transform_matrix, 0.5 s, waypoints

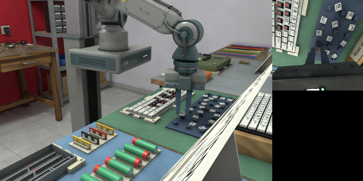R 537 -354 42, 1 0 -100, 96 27 1, 16. Base. Camera 712 -971 324, -45 83 -33, 88 48 1
matrix: -0.266 0.964 0.008 0.537 0.964 0.266 0.004 -0.354 0.002 0.009 -1.000 0.042; gripper: 0.016
base: 0.000 0.000 0.000

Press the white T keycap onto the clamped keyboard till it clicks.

matrix: 0.539 0.843 0.003 0.499 0.843 -0.539 0.010 -0.294 0.010 -0.003 -1.000 0.051; gripper: 0.014
